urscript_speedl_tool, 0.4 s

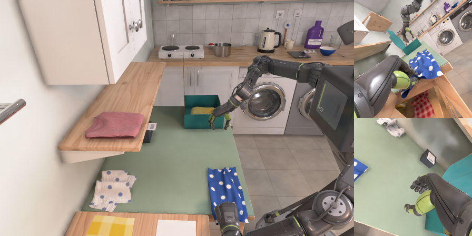R 205 675 1034, -1 100 0, -100 -1 6, 46, tips 15 16 125, 21 78 125, 4 78 125, -13 78 122, -28 81 109. L 177 788 593, 4 82 58, -3 58 -82, 0, tips 17 -41 125, 22 -54 127, 5 -49 127, -12 -47 122, -27 -49 109. Base. Camera 1625, -1 51 86, 100 3 0

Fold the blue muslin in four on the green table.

speedl(in_tool([0.001, 0.000, 0.000, 0.00, 0.00, 0.00]), a=5) # right
rq_move(132) # right
set_thumb([0.000, 0.000, 0.000]) # right
set_index([0.000, 0.000, 0.000]) # right
set_middle([0.000, 0.000, 0.000]) # right
set_ring([0.000, 0.000, 0.000]) # right
set_little([0.000, 0.000, 0.000]) # right
speedl(in_tool([0.002, -0.063, -0.057, -0.42, -0.02, 0.01]), a=5) # left
rq_move(255) # left
set_thumb([0.000, 0.000, 0.000]) # left
set_index([0.000, 0.000, 0.000]) # left
set_middle([0.000, 0.000, 0.000]) # left
set_ring([0.000, 0.000, 0.000]) # left
set_little([0.000, 0.000, 0.000]) # left
set_base([0.000, 0.000, 0.000])
